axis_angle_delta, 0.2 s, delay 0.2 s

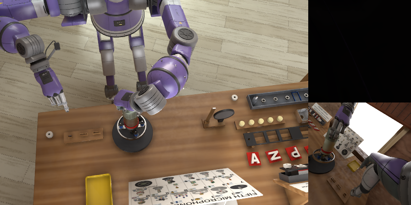R 467 -252 243, 21 7 -98, 92 32 22, 51, tips 15 2 124, 15 91 126, 6 44 74, -10 41 66. L 540 -14 251, 1 1 -100, 67 74 1, 62, tips 15 -7 124, 24 -85 126, 6 -85 125, -11 -42 58. Base. Camera 988 -22 1147, -45 10 -89, 17 99 3

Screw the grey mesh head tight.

right position: 0.0 0.1 0.0; rotation: -0.87 0.48 -0.14 0.1; gripper: 5.1; thumb: 0.0 0.0 0.0; index: 0.0 0.0 0.0; middle: 0.0 0.0 0.0; ring: 0.0 0.0 0.0
left position: 0.0 0.1 0.1; rotation: -0.01 0.00 1.00 50.2; gripper: 6.4; thumb: 0.1 0.0 0.0; index: 0.0 -0.2 0.0; middle: 0.0 -0.2 0.0; ring: 0.1 0.2 0.7
base: 0.0 0.0 0.0
